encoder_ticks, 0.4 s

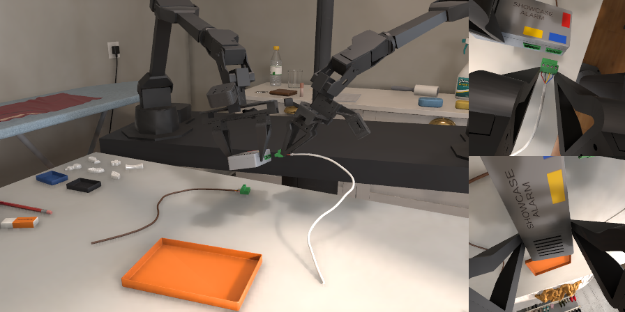R joints 46 30 77 -1 56 46, 445 -79 908, 22 21 -95, -3 98 20, 56. L joints 52 29 83 18 40 123, 376 -7 906, 13 -49 -86, -97 10 -20, 20. Camera 1199 126 1172, -91 -28 -32, -29 96 -1
2568,2388,2927,2040,2681,2568,56,2645,2376,2995,2250,2508,3448,20

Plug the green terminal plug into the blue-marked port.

2568,2388,2927,2041,2683,2568,51,2663,2382,2985,2201,2511,3517,16
